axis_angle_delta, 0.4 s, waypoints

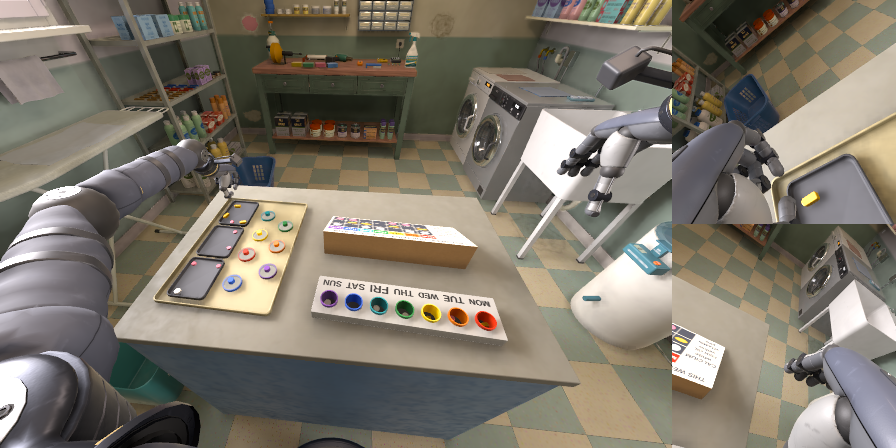R 568 -222 339, 0 0 -100, 100 0 0, 96, tips 15 -12 123, 21 106 124, 4 106 125, -13 107 122, -28 104 102. L 660 593 69, -1 -1 -100, -95 -31 1, 11, tips 17 -29 106, 17 -66 108, 6 -43 74, -10 -40 66, -21 -39 59. Base. Head 20 42. Camera 129 29 556, 70 25 -67, 34 -94 0

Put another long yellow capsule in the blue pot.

right position: 0.0 0.0 0.0
left position: 0.1 0.4 -6.3; rotation: 0.13 -0.04 0.99 5.6; gripper: 1.0; thumb: 0.0 0.0 0.1; index: 0.0 0.0 0.0; middle: 0.0 0.0 0.0; ring: 0.0 -0.1 -0.1; little: 0.0 0.0 0.0
base: 0.0 0.0 0.0
